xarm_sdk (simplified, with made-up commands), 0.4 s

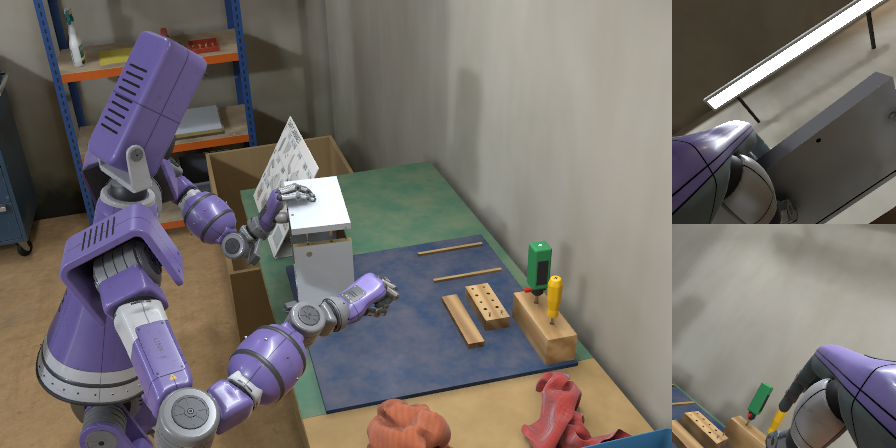R 508 -170 1103, 62 36 -70, 66 25 71, 13, tips 15 27 125, 15 66 125, 6 44 74, -10 40 66. L 434 288 1111, 100 -4 1, 1 0 -100, 9, tips 12 -32 124, 20 -56 125, 0 -56 125, -14 -57 121. Base. Camera 210 -1397 1999, 14 86 -49, 98 -20 -6
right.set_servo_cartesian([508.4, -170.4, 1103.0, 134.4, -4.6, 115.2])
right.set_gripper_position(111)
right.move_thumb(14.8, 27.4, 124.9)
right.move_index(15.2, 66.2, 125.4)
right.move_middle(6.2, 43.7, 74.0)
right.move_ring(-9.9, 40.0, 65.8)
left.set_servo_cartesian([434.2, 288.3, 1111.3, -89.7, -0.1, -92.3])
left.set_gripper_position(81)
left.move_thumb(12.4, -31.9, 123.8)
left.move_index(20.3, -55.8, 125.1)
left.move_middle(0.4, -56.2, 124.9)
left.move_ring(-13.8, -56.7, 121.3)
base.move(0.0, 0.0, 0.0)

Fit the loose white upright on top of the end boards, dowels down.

right.set_servo_cartesian([508.3, -170.6, 1103.1, 134.4, -4.6, 115.2])
right.set_gripper_position(109)
right.move_thumb(14.7, 27.5, 124.8)
right.move_index(15.1, 66.0, 125.4)
right.move_middle(6.7, 43.4, 74.3)
right.move_ring(-9.9, 39.9, 65.8)
left.set_servo_cartesian([434.1, 286.5, 1108.0, -89.6, -0.1, -92.3])
left.set_gripper_position(0)
left.move_thumb(17.3, -79.9, 94.8)
left.move_index(19.2, -26.6, 108.3)
left.move_middle(5.4, -39.2, 115.8)
left.move_ring(-12.8, -51.7, 119.3)
base.move(-0.1, 0.1, 0.0)
